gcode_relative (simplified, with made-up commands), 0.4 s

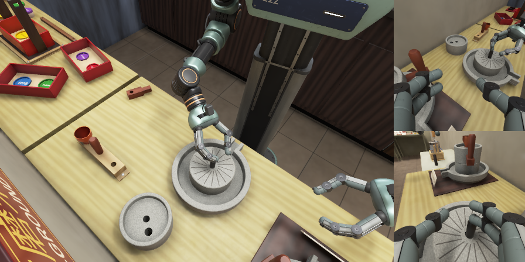R 357 -62 925, 53 74 -42, 82 -57 4, 29, tips 0 -24 145, 12 23 146, -12 22 146. L 429 194 1013, 30 -81 -50, -94 -34 0, 50, tips 0 34 146, 12 -33 147, -12 -33 147. Base. Camera 691 -1 1491, -54 -22 -81, -42 91 4

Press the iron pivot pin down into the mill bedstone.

T1 G91 G1 X0.1 Y0.3 Z3.2 A0.0 B0.0 C0.0 S42.5
T1 M100 (thumb) 0.0 -8.2 0.2
T1 M100 (index) 0.0 9.2 0.0
T1 M100 (middle) 0.0 10.9 0.2
T2 G91 G1 X-1.1 Y-0.9 Z-1.1 A-0.1 B-0.2 C-0.2 S60.7
T2 M100 (thumb) 0.0 7.3 0.2
T2 M100 (index) 0.0 -7.6 -0.1
T2 M100 (middle) 0.0 -7.9 -0.1
